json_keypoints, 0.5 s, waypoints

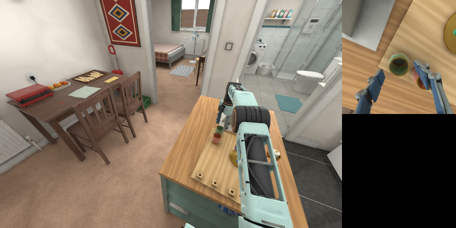R 710 115 907, 0 -1 -100, -77 -63 1, 73. Base. Camera -2 171 1509, 70 33 -63, 42 -91 0
{"arm": {"points": [710.4, 116.9, 1026.6, 745.6, 144.7, 906.1, 674.0, 85.9, 907.2]}, "base": [0.0, 0.0, 0.000]}

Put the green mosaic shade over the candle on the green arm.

{"arm": {"points": [710.6, 113.9, 967.4, 746.2, 142.3, 847.1, 675.1, 82.9, 847.7]}, "base": [-0.1, -0.1, 0.000]}
